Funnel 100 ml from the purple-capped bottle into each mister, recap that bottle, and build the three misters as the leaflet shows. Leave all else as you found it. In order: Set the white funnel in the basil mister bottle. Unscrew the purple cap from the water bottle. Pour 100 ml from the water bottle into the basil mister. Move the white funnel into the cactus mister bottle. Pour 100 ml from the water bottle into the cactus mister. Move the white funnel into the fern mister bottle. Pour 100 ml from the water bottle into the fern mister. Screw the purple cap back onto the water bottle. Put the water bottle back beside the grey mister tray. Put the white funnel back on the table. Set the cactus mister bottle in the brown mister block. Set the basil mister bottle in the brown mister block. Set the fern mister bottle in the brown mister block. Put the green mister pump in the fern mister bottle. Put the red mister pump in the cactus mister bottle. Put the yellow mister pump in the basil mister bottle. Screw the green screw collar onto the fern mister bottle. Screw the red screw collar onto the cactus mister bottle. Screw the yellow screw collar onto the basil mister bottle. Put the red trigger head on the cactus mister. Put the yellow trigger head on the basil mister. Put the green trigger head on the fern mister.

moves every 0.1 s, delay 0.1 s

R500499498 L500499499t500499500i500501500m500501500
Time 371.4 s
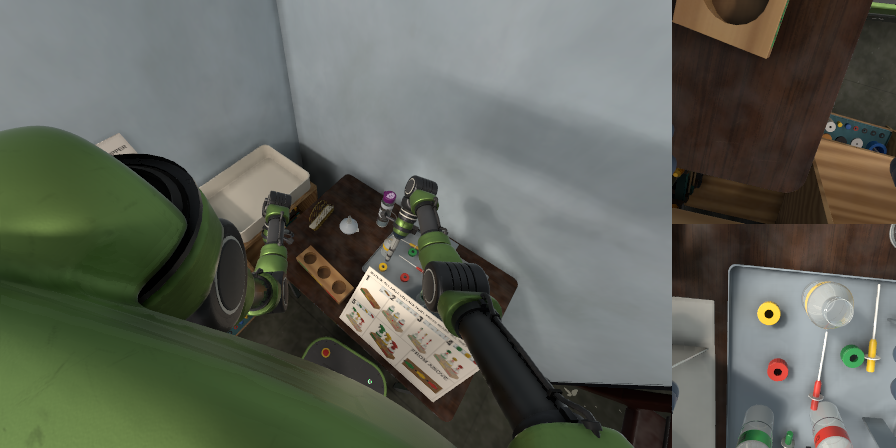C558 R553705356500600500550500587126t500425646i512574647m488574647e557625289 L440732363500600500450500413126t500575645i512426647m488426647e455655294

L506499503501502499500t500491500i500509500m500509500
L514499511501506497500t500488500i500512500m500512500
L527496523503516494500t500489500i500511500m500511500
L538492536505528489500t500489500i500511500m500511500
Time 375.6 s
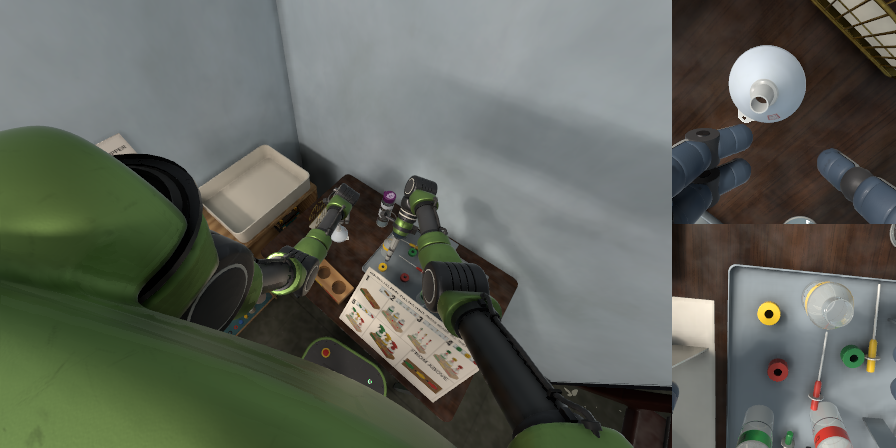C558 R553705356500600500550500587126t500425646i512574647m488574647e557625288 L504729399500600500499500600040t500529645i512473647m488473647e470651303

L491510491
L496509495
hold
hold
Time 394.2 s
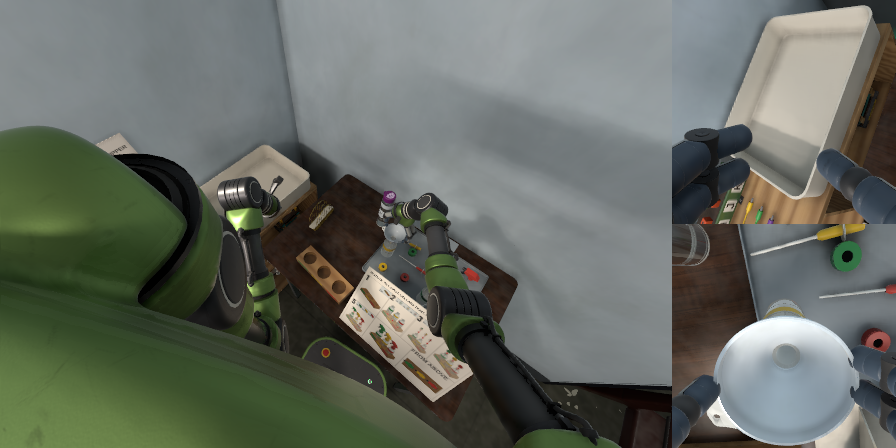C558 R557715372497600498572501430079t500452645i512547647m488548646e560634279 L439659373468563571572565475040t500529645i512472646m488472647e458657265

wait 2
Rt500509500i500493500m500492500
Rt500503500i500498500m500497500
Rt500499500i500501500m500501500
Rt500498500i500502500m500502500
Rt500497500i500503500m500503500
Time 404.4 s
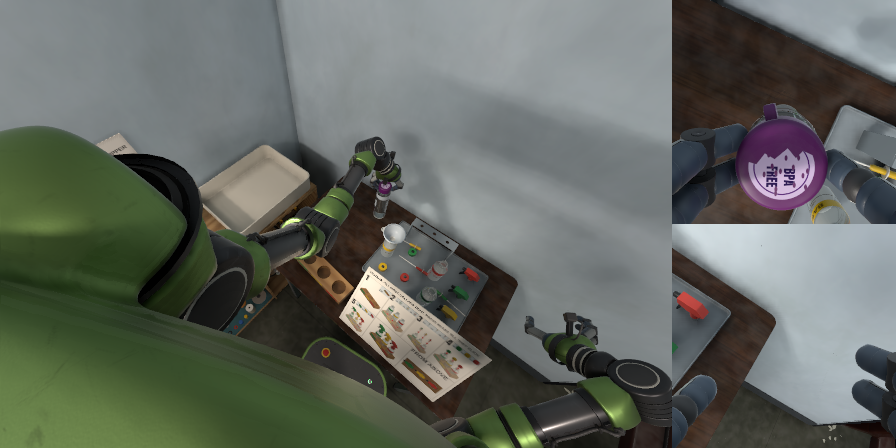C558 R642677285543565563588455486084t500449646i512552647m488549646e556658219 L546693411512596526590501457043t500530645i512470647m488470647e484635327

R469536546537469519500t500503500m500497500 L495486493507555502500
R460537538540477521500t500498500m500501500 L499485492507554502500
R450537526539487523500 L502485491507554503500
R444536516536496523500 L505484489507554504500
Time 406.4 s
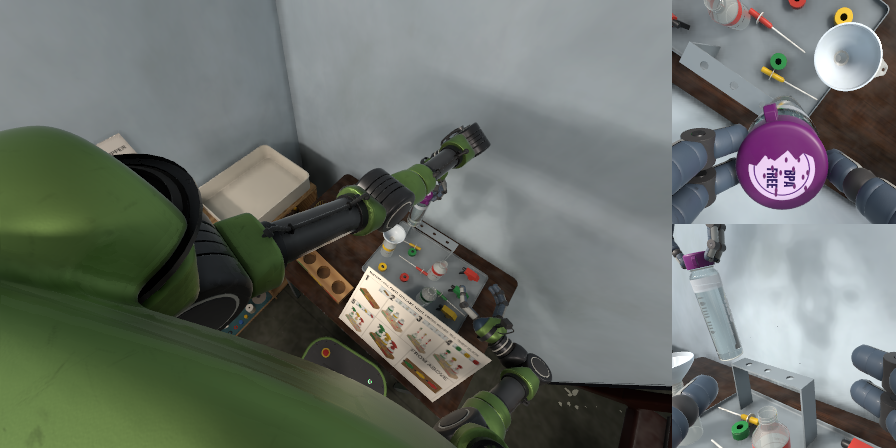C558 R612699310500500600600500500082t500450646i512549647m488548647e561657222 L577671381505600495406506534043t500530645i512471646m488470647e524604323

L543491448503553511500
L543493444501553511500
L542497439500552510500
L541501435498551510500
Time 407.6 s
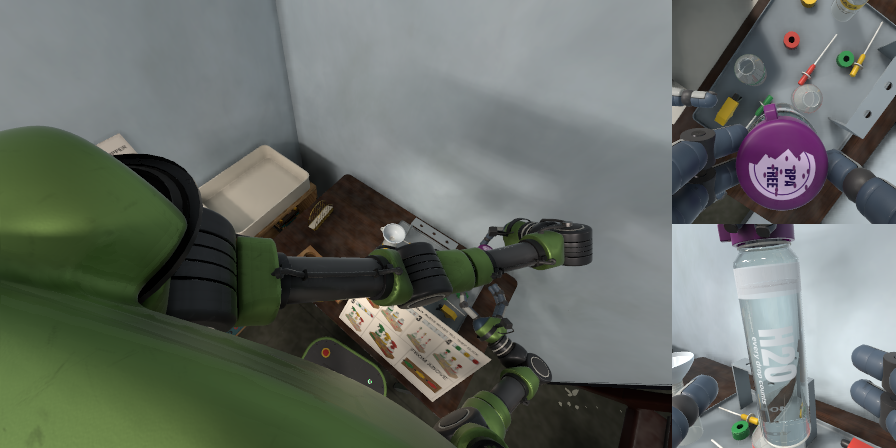C558 R612699310500500600600500500082t500450646i512549647m488548647e561657222 L611672329479598505521499598043t500530645i512471646m488470647e534613290

hold
hold
hold
hold
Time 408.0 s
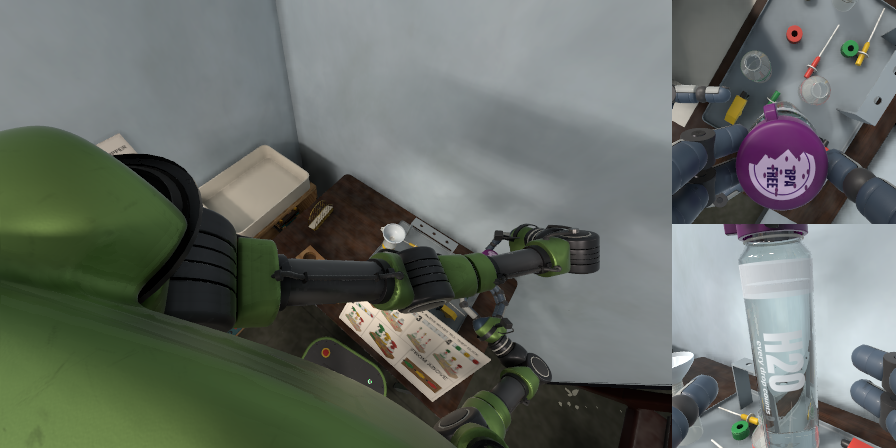C558 R612699310500500600600500500082t500450646i512549647m488548647e561657222 L612672326479598505526500597043t500530645i512471646m488470647e534613289

hold
L497497499
R498498499
hold
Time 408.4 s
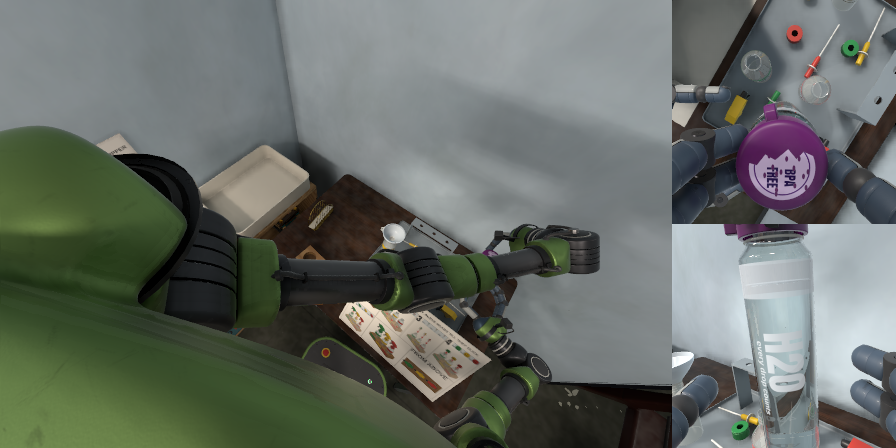C558 R612699310500500600600500500082t500450646i512549647m488548647e561657222 L612672326479598505526500597043t500530645i512471646m488470647e534613289

hold
hold
R498499505
R498499512501499500500
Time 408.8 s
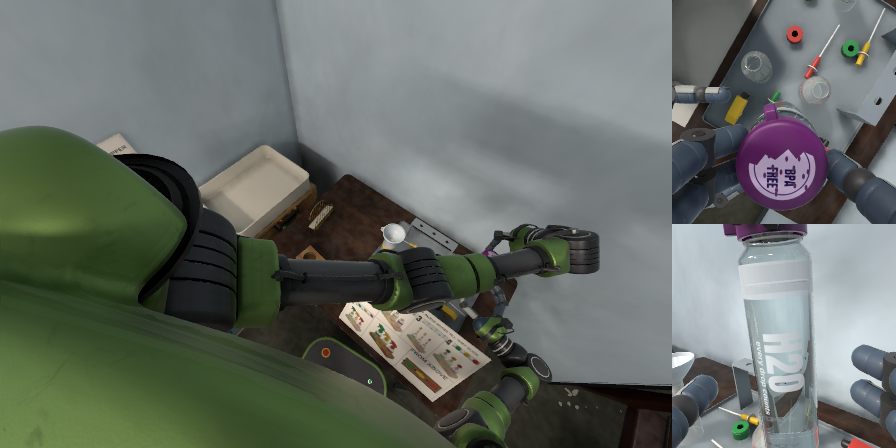C558 R612699310500500600600500500082t500450646i512549647m488548647e561657222 L612672326479598505526500597043t500530645i512471646m488470647e534613289

R498499523502499500500
R498498531503499501500
R498499532
R498498529
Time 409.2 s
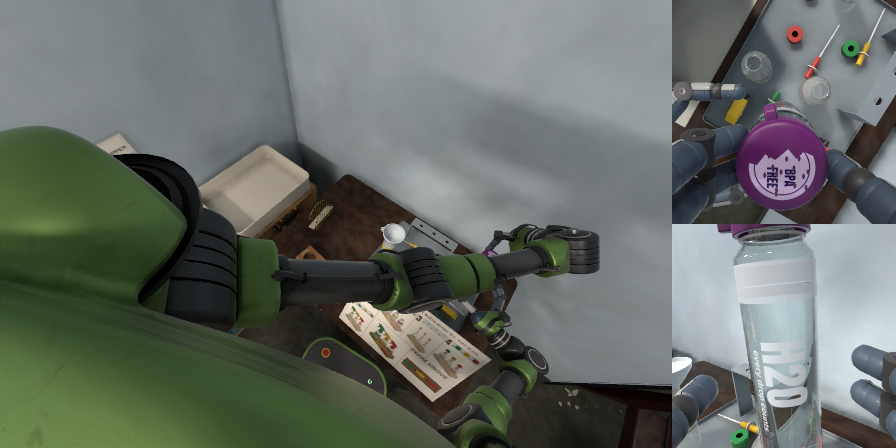C558 R611699318499498600600501501082t500450646i512549647m488548647e565656226 L612672326479598505526500597043t500530645i512471646m488470647e534613289

R498499521
R498498515 L497497499
hold
hold
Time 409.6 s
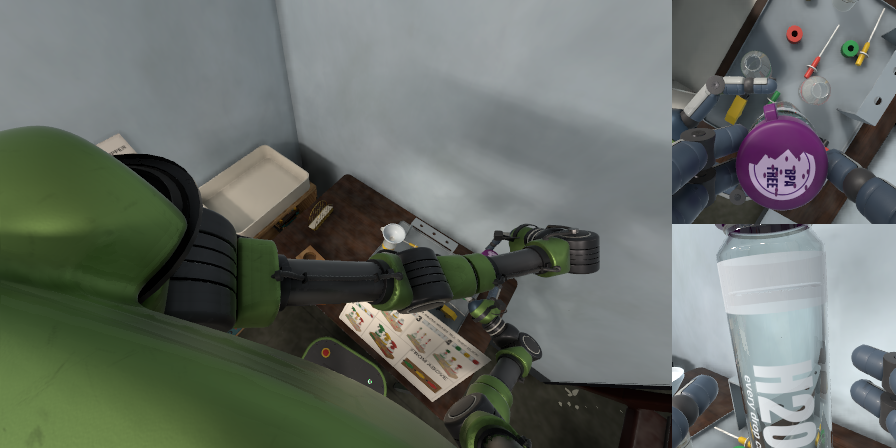C558 R611699324499497600600501501082t500450646i512549647m488548647e567656228 L612672326479598505526500597043t500530645i512471646m488470647e534613288

hold
R499499500t500504500i500496500m500496500
Rm500495500
Rt500505500i500496500
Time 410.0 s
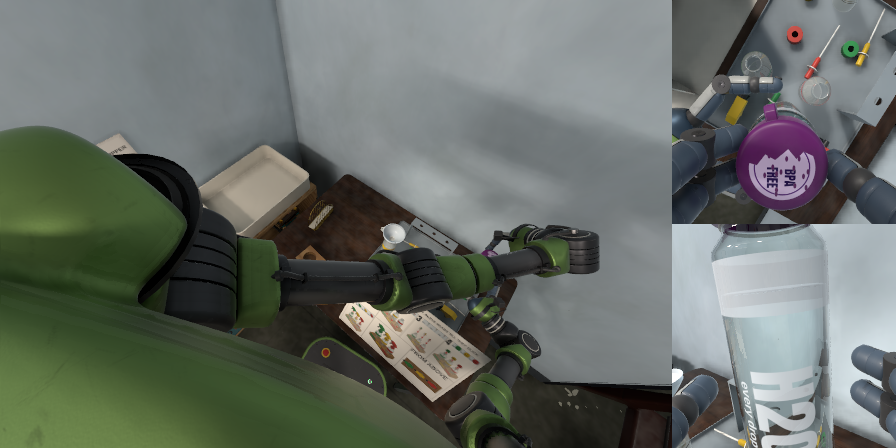C558 R611699325499497600600501501081t500451646i512548647m488548647e568656229 L612672326479598505526500597043t500530645i512471646m488470647e534613289

Rt500505500i500495500m500495500 Lt500474492
Rt500505500m500495500
Rt500505500i500495500m500495500
Rt500505500i500495500m500495500
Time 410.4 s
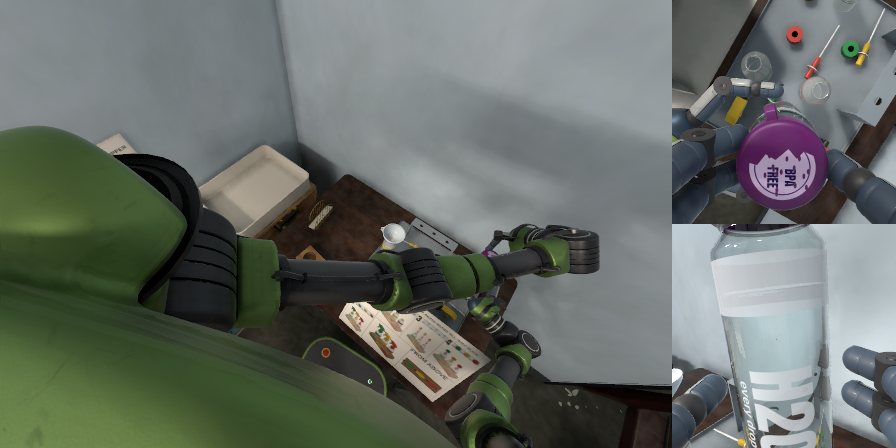C558 R611699325499497600600501501067t500458646i512543647m488541647e568656229 L612672326479598505526500597043t500531645i512471646m488471646e534613288

Rt500505500i500495500m500495500
Rt500505500i500495500m500495500
Rt500505500i500495500m500495500
Rt500505500i500495500m500495500
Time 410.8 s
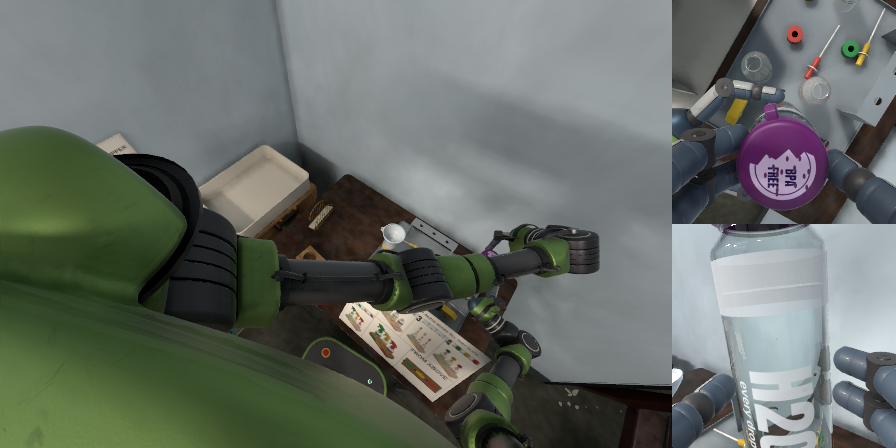C558 R611699325499497600600501501056t500463646i512537647m488536647e568656229 L612672326479598505526500597043t500531645i512471646m488471646e534613288

Rt500505500i500495500m500495500
Rt500500499i500495500m500500499
Rt500506499i500496499m500496499
Rt500517495i500488497m500487497
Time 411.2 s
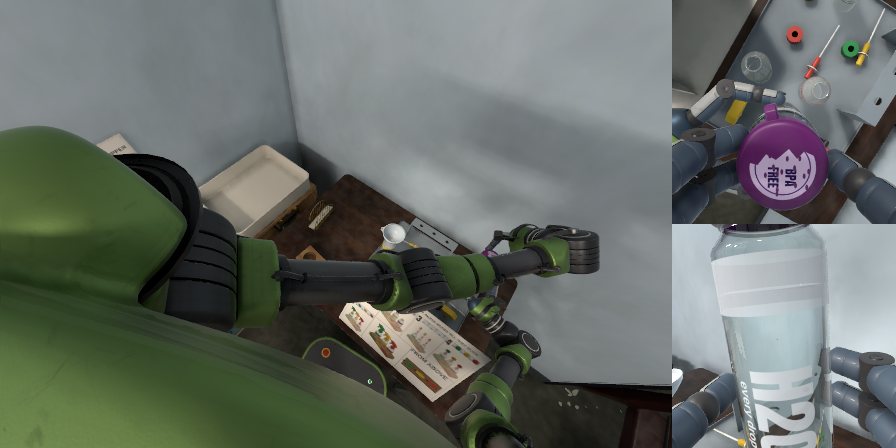C558 R611699325499497600600501501052t500465646i512534647m488534647e568656229 L612672326479598505526500597043t500531645i512471646m488471646e534613288

Rt500528492i500481495m500480496
Rt500529490i500478494m500477494
Ri500477494
hold
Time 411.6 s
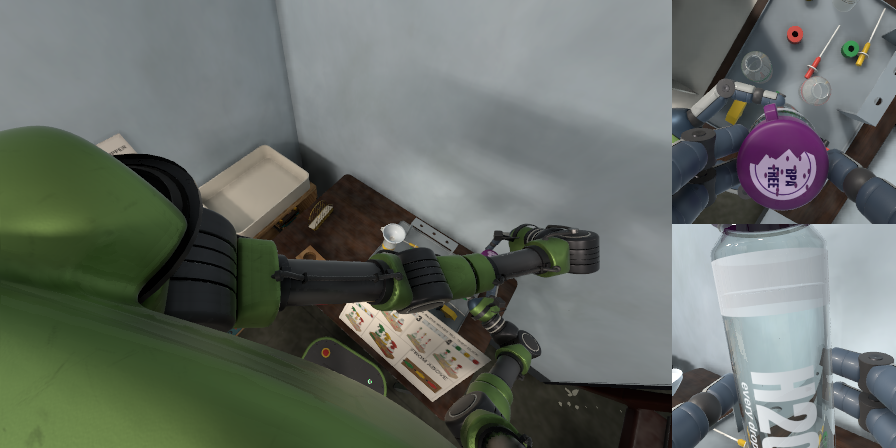C558 R611699325499497600600501501049t500467645i512533646m488533646e568656228 L612672326479598505526500597043t500531645i512471646m488471646e534613288

hold
R498499499501499497500 L495499500501500497500
R499500499501499493500 L491500499501500493500
R499502499500499487500 L485502499500500487500
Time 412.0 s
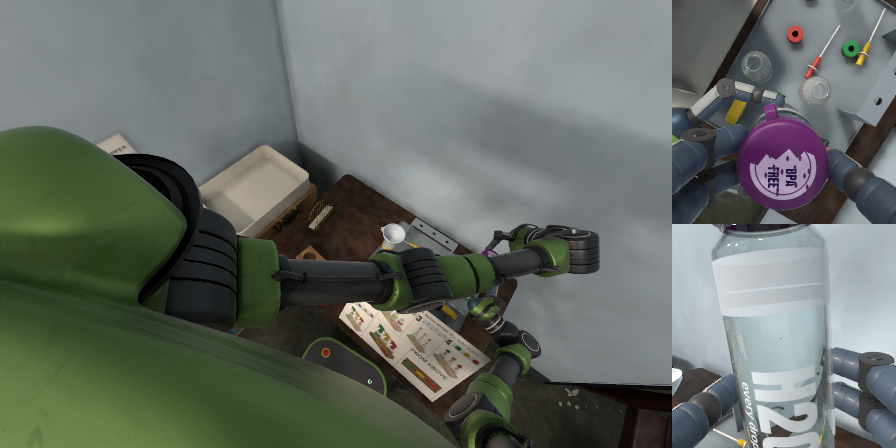C558 R611699325498497600600500502049t500468644i512533647m488533646e568656229 L611672326480598506525500597043t500531645i512471646m488471646e532616288

R499503499500500482500 L479504499500500482500
R498503498500500478500 L475506499500500478500
R498504498500500476500 L472508498500501476500
R498504498500500475500 L472510498501501475500
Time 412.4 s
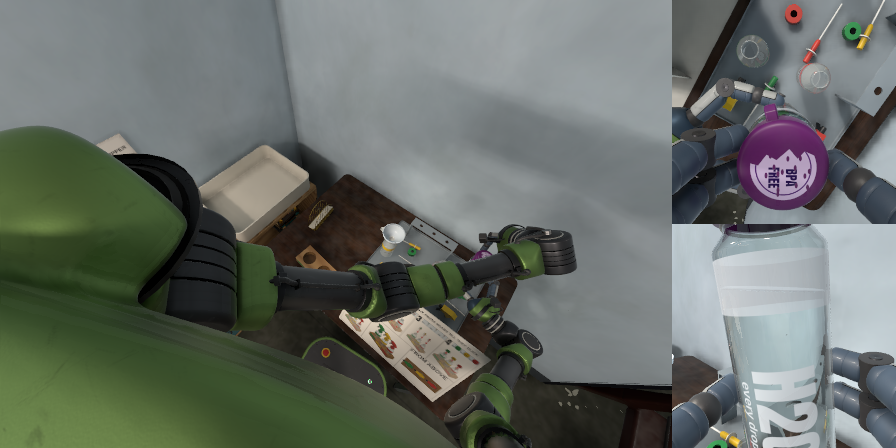C558 R611700325498497600598481502049t500468644i512533647m488533646e566656228 L606674326499600505525495597043t500531645i512471646m488471646e516634286

R499504498500500475500 L473511498501500475500
R499504498500500475500 L474513498500500475500
R499504498500500475500 L475515498500500475500
R499504498500500475500 L476516498500500475500
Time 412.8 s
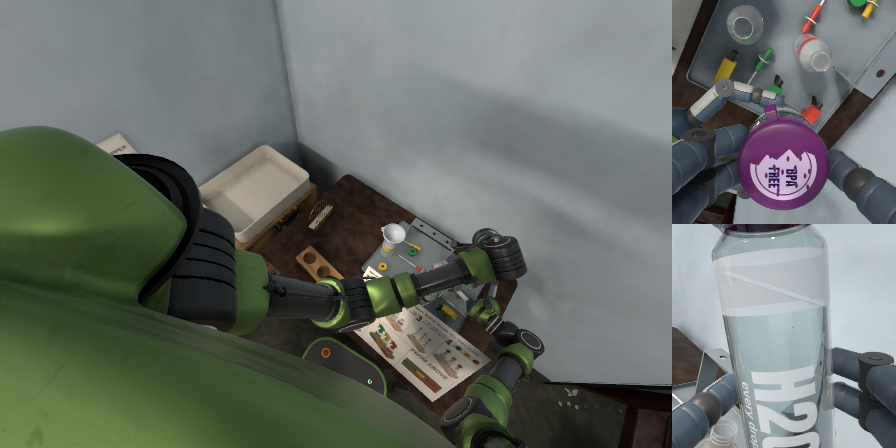C558 R612702325497497600589455501049t500468644i512533646m488533646e564656226 L600678326526596506523488597043t500531645i512471646m488471646e497647283

R499504498500500476500 L477517499500500476500
R499503499500500480500 L481514499500500480500
R499502498500500484500 L485511498500500485500
L490507499501500491500
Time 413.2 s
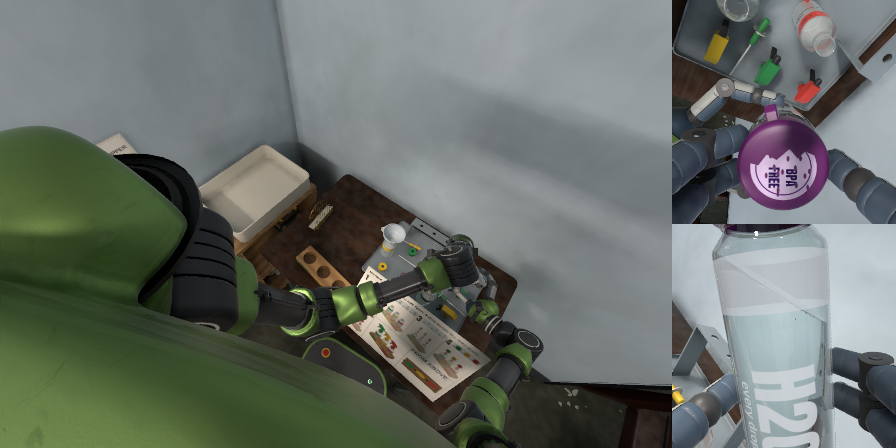C558 R612703324496498600576435501049t500468644i512533647m488533646e562657225 L594683325549587506519483597043t500531645i512471646m488471646e481654280

L495503499501500495500
hold
hold
hold
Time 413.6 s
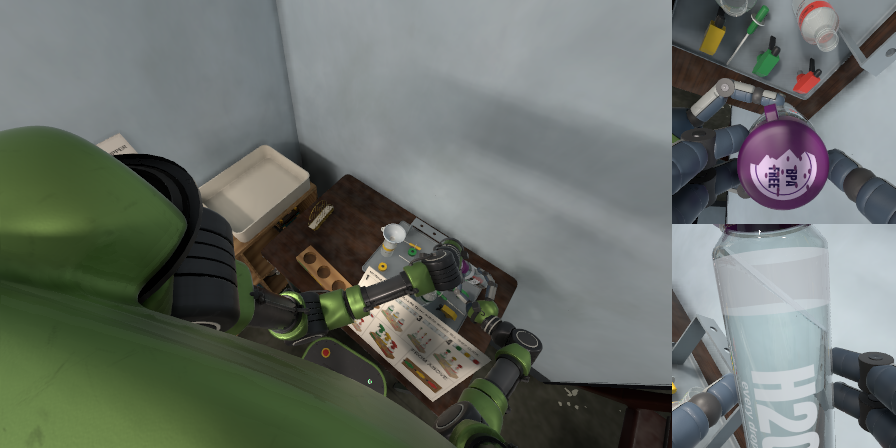C558 R612704324496498600572430501049t500468644i512533647m488533646e561657224 L593684325554584506518482597043t500531645i512471646m488471646e478655279

hold
L498498500499499500500
L498498500497497500500
L498498500495495500500
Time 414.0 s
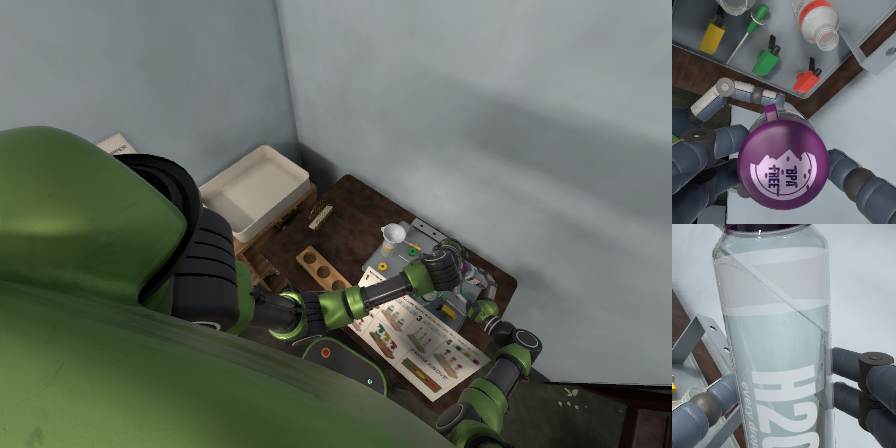C558 R612704324496498600572430501049t500468644i512533647m488533646e561657224 L593684325554584506517482597043t500531645i512471646m488471646e478655279

L498498500493492500500
L498499500491491500500
L498499500490489500500
L498499500489489501500
